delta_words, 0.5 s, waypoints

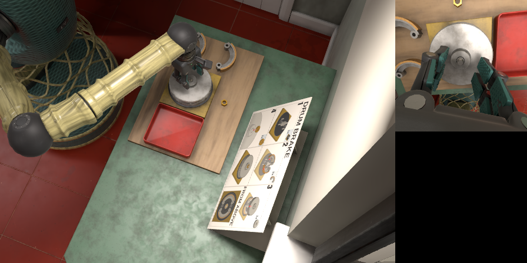R -12 1621 771, 8 100 -1, -68 5 -73, 52. Camera 1766, 1 94 34, 100 -1 0

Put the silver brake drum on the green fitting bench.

R right 1 down 8 tipaway 1 tipleft 5 open 3
